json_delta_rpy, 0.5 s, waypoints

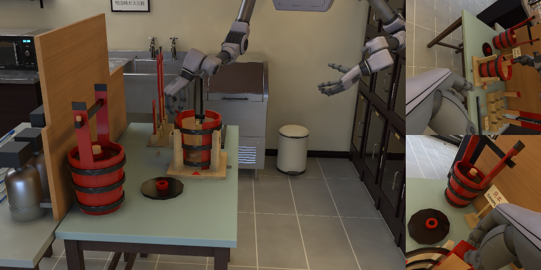R 633 -360 249, -2 5 -100, 78 -62 -4, 3, tips 15 37 124, 21 55 125, 5 54 126, -12 42 56, -28 40 51. L 278 163 363, -30 -95 -8, -72 17 67, 96, tips 15 12 123, 26 -105 124, 5 -106 125, -16 -106 122, -40 -102 103. Base. Camera 2117 345 795, -86 -35 -37, -37 93 0

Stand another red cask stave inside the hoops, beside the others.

{"right": {"position": {"x": -1.4, "y": 0.0, "z": -13.3}, "rotation": {"roll": -0.1, "pitch": -0.1, "yaw": 0.0}, "grip": 0.00, "thumb": {"thumb_x": 6.2, "thumb_y": 39.1, "thumb_z": -21.5}, "index": {"index_x": -2.0, "index_y": -20.1, "index_z": -9.7}, "middle": {"middle_x": 0.0, "middle_y": -20.8, "middle_z": -12.8}, "ring": {"ring_x": 0.1, "ring_y": 0.0, "ring_z": -0.1}, "little": {"little_x": 0.2, "little_y": 0.1, "little_z": -0.1}}, "left": {"position": {"x": 0.2, "y": 0.0, "z": 0.0}, "rotation": {"roll": -0.3, "pitch": 0.0, "yaw": 0.2}, "thumb": {"thumb_x": -0.1, "thumb_y": -0.1, "thumb_z": 0.0}, "index": {"index_x": 0.0, "index_y": 0.1, "index_z": 0.0}, "middle": {"middle_x": 0.0, "middle_y": 0.1, "middle_z": 0.0}}, "base": {"forward": 0.3, "left": 0.4, "turn_left": 0.0}}
